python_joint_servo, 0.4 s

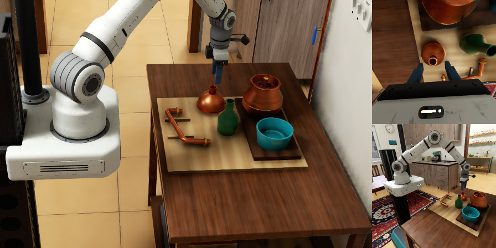R joints -42 52 85 0 43 41, 522 411 150, 0 0 -100, 0 -100 0, 55. Torso joints 595. Base. Camera 131 -1398 1263, 13 80 -58, 99 -12 6
arm.servo_j([-0.726, 0.915, 1.482, 0.003, 0.747, 0.719])
arm.gripper.move(0.055)
torso.move(0.595)
base.move(0.000, 0.000, 0.000)

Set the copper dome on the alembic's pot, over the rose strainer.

arm.servo_j([-0.737, 0.929, 1.496, 0.008, 0.720, 0.727])
